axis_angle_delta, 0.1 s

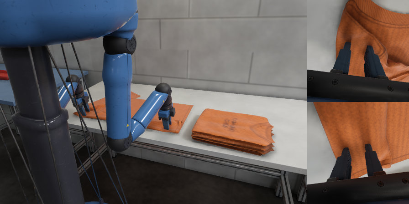R 381 -282 22, 26 0 -96, 96 1 26, 30. L 375 247 22, 26 0 -97, 97 1 26, 29. Base. Camera -589 -615 599, 85 36 -40, 38 -93 -3

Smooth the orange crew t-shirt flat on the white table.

right position: -1.7 0.0 -0.1; rotation: 0.12 0.98 -0.19 0.2; gripper: 3.0
left position: -1.7 0.0 -0.2; rotation: -0.27 0.94 -0.20 0.2; gripper: 3.0
base: 0.0 0.0 0.0
